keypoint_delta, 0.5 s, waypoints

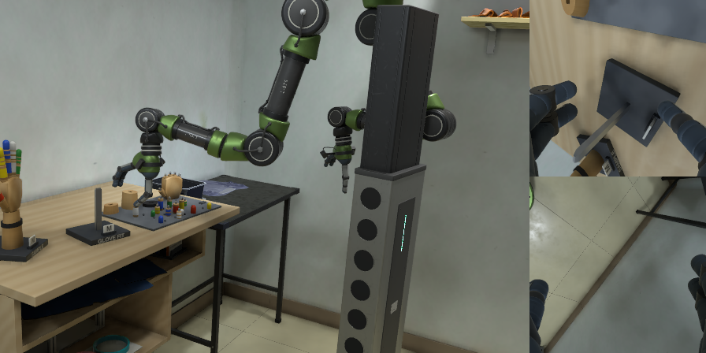R 299 419 1942, -4 87 49, -34 -48 81, 126, tips 0 -75 146, 12 74 147, -12 74 147. L -388 429 1558, -53 83 16, 72 54 -43, 74, tips 0 46 145, 12 -45 147, -12 -45 147. Base. Camera 552, 1 22 98, 100 -7 0

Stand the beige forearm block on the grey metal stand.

R500500500i500500500m500500500 L484486570517500552486504435t500500500i500500500m500499500 B500500500
